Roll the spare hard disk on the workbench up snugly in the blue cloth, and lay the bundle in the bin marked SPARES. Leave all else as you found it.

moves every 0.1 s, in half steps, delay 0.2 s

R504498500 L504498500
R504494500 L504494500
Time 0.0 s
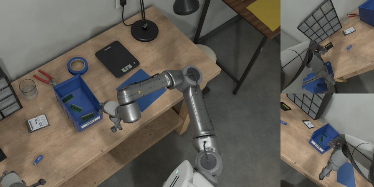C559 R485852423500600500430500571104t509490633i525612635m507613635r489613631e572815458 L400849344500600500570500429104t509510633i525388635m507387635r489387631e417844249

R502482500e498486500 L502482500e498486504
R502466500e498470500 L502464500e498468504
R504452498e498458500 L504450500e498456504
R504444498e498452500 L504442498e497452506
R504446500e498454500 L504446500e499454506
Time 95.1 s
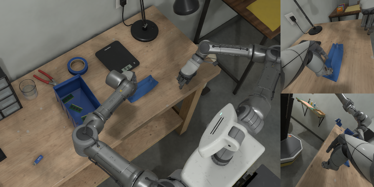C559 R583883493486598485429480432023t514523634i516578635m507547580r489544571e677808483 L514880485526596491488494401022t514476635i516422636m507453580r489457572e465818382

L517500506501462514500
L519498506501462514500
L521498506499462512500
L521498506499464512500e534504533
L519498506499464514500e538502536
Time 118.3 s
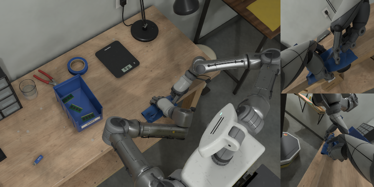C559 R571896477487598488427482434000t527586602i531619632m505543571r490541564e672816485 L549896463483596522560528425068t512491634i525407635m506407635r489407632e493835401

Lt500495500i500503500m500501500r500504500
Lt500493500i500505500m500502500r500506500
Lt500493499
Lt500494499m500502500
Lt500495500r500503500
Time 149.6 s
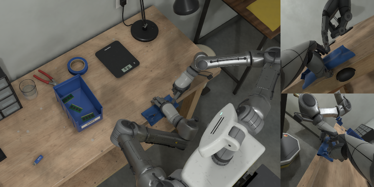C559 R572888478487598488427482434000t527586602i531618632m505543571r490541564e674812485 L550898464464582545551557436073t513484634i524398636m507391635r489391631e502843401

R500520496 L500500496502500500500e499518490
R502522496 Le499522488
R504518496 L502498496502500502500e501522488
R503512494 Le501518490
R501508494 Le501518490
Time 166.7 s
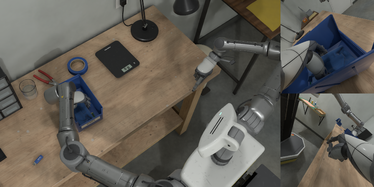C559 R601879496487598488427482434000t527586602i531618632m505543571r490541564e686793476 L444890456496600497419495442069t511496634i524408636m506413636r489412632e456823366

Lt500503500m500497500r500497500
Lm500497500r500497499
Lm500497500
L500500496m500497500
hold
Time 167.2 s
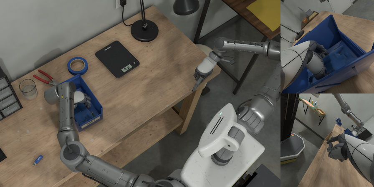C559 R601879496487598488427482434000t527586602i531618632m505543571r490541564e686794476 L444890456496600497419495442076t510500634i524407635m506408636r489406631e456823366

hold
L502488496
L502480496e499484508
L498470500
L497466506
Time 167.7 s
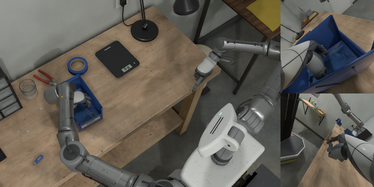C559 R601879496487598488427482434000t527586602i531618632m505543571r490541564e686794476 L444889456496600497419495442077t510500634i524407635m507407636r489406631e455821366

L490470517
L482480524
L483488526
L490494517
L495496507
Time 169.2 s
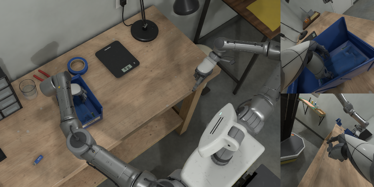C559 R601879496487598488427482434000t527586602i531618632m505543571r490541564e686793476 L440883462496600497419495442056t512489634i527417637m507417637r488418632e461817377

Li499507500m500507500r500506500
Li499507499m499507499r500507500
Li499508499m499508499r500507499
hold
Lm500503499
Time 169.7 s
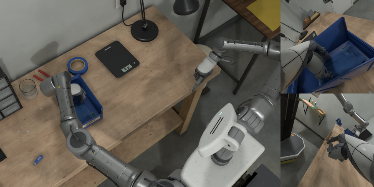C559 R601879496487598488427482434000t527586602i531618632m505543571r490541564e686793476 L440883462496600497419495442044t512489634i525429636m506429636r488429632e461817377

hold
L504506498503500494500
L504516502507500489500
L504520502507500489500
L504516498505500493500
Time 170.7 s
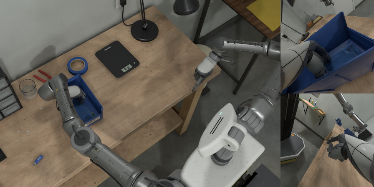C559 R601879496487598488427483434000t527586602i531618632m505543571r490541564e686793476 L441888464503600502419503442041t512489634i525432635m506432635r488431631e465821381

hold
hold
L505498493
hold
hold
hold
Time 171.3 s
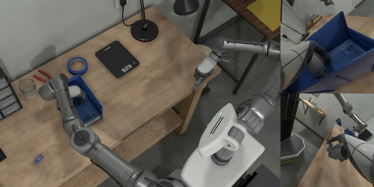C559 R601879496487598488427482434000t527586602i531618632m505543571r490541564e686794476 L441888464503600502418503442041t512489634i525432635m506432635r488431631e465821381

L501500492
L501502492
hold
hold
Lt502485500i500503500m500503500r500503500
hold
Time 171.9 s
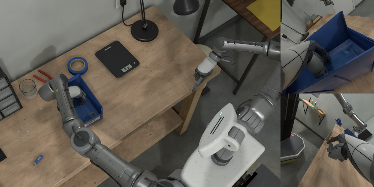C559 R601879496487598488427482434000t527586602i531618632m505543571r490541564e686794476 L441889463502600502418503442041t512489634i525432635m506432635r488431631e465821381

Lt502486500
Lt501492500
Lt501495500
Lt501495500
Lt501493500
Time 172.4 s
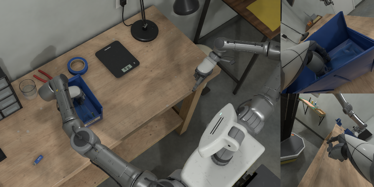C559 R601879496487598488427482434000t527586602i531618632m505543571r490541564e686794476 L441889463502600501418503442023t514474634i525435635m506435635r488434631e465821381

Lt501493499
hold
Lt500499499
Lt499505500
Lt498510501
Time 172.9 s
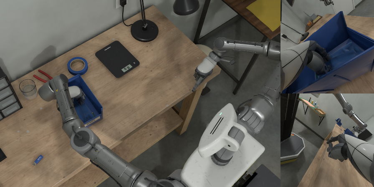C559 R601879496487598488427482434000t527586602i531618632m505543571r490541564e686794476 L441889463502600501418503442017t516468634i525435635m506435635r488434631e465821381

Lt498510501
hold
Lt499503501
Lt500498501
Lt501494500
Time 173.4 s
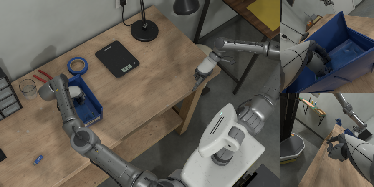C559 R601879496487598488427482434000t527586602i531618632m505543571r490541564e686794476 L441889463502600502418503442025t514476634i525435635m506435635r488434631e465821381

Lt501493500
Lt501493500
hold
Lt500499500
Lt499505500
Lt498510500
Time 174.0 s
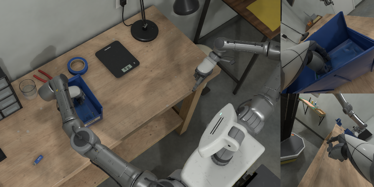C559 R601879496487598488427482434000t527586602i531618632m505543571r490541564e686794476 L441888463502600501418503442017t515468635i525435635m506435635r488434631e465821381

Lt498514500
Lt498514500
hold
Lt500501500
Lt501491500
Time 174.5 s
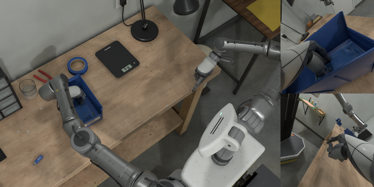C559 R601879496487598488427482434000t527586602i531618632m505543571r490541564e686794476 L441889463502600501418503442030t513482634i525435635m506435635r488434631e465821381

Lt502488500
Lt502488500
Lt502488499
Lt502489499
Lt501494499
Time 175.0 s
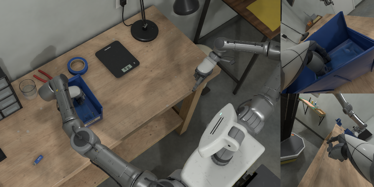C559 R601879496487598488427482434000t527586602i531618632m505543571r490541564e686794476 L441888463502600501418503442021t515472635i525435635m506435635r488434631e465821381

Lt500503500
Lt498512501
Lt497518501
Lt497519501
Lt498515500
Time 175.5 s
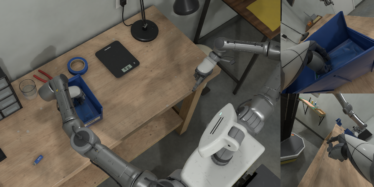C559 R601879496487598488427482434000t527586602i531618632m505543571r490541564e686794476 L441889463503600502418503442019t515470634i525435635m506435635r488434631e465821381

Lt499505500
Lt501492500
Lt502488500
Lt502489500
hold
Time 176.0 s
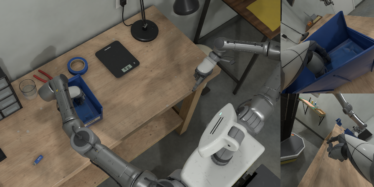C559 R601879496487598488427482434000t527586602i531618632m505543571r490541564e686794476 L441889463503600502418503442031t513482635i525435635m506435635r488434631e465821381

Lt501495500
hold
hold
L504494496
L504486496
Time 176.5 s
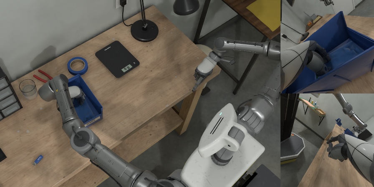C559 R601879496487598488427482434000t527586602i531618632m505543571r490541564e686794476 L441889463502600502418503442023t514474635i525434636m506435635r488434631e465821381

L503474494500500500500
L501464494498500502500
L501462494498500504500
L501468494498500504500
L501480494
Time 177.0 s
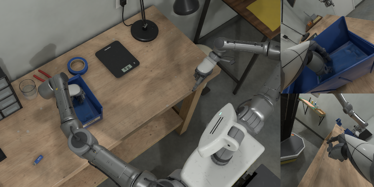C559 R601879496487598488427482434000t527586602i531618632m505543571r490541564e686793476 L441883463501600500418501442022t515473635i525435636m506435635r488434631e462818378

hold
hold
hold
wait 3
L500498496
hold
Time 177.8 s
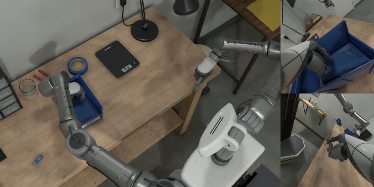C559 R601879496487598488427482434000t527586602i531618632m505543571r490541564e686793476 L441880463500600500418500442022t515473635i525435636m506435635r488434631e461817377

hold
hold
Lt499505500i499495500m500495500r500495500
hold
Lm500495499r501494500
Li500496500m500495500r500494500
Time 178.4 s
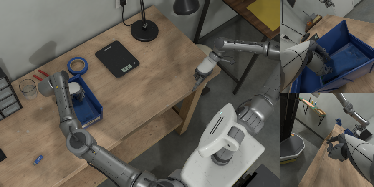C559 R601879496487598488427482434000t527586602i531618632m505543571r490541564e686793476 L441881463500600500418500442029t514476635i524431635m506431635r488430631e461817377

Li500495500m500494500r500493500
Li500495500m500493501r500493500
Li501494500m500493500r500493500
Li501494500m500493500r500493500
Li501494500m500493500r500494500
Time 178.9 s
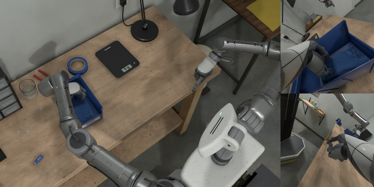C559 R601879496487598488427482434000t527586602i531618632m505543571r490541564e686793476 L441881463500600500418500442039t514478635i524424636m506421635r489420631e461817377

Li500493500
Li500495500
hold
hold
L503508494
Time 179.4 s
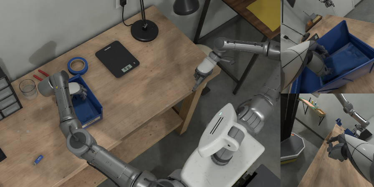C559 R601879496487598488427482434000t527586602i531618632m505543571r490541564e686793476 L441881463500600500418500442047t514478635i525415636m506415635r489414631e461817377

L505518491502500498500
L505526491
L505526493502500498500e512510517
L505522493502500498500e512506515
L503514494
L501510494
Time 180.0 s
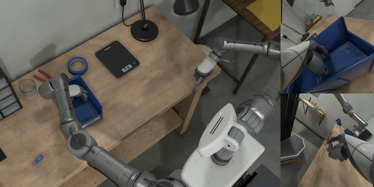C559 R601879496487598488427483434000t527586602i531618632m505543571r490541564e686794476 L441886463502600501418502442047t514478635i525415636m506415635r489414631e462820378

L502510496
hold
L504500496
hold
hold
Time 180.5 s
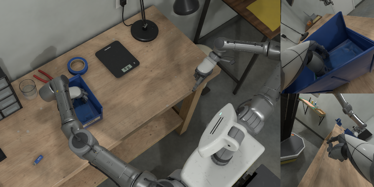C559 R601879496487598488427482434000t527586602i531618632m505543571r490541564e686793476 L441889463502600501418502442047t514478635i525415636m506415635r489414631e463821378

hold
hold
L502500496
hold
hold
L503502494
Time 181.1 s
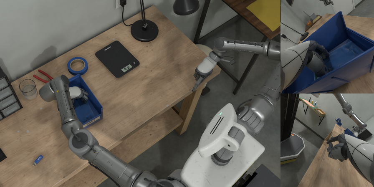C559 R601879496487598488427482434000t527586602i531618632m505543571r490541564e686793476 L441889463502600501418502442048t514478635i525414636m506414635r489414631e463821379

hold
hold
hold
L502500496i501506501m501505502r500506501
Li502505501
Li501506501m500506501r500506501
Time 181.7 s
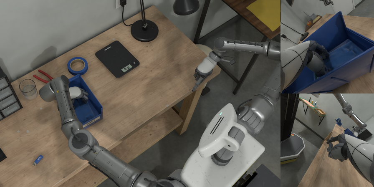C559 R601879496487598488427482434000t527586602i531618632m505543571r490541564e686794476 L442889463502600501418503442047t514479635i525415636m507415636r489415631e463821378

Li500507500m500507500r500507500
Li499508499m500507499r500507499
Li499509499m500507499r500508499
Li499508499m499507499
Lm499506499
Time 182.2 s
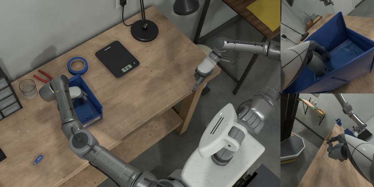C559 R601879496487598488427482434000t527586602i531618632m505543571r490541564e686794476 L442889463502600501418503442040t513480635i526424636m507424636r489427631e463821379

hold
hold
hold
hold
hold
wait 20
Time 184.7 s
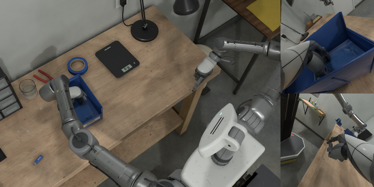C559 R601879496487598488427482434000t527586602i531618632m505543571r490541564e686794476 L442889463502600501418502442037t513481635i525426636m506430635r489430631e463821379

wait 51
L501502494
L501494494
L500484496
L496472502
L491462511500500502500
L489466513
L497480506498500502500e562474570
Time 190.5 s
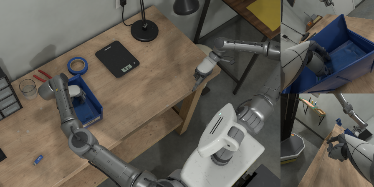C559 R600879496487598488427483434000t527586602i531618632m505543571r490541564e686793476 L440884464502600501419502442031t514478635i525431636m506430635r489430631e465818381

Le536486537
hold
hold
hold
hold
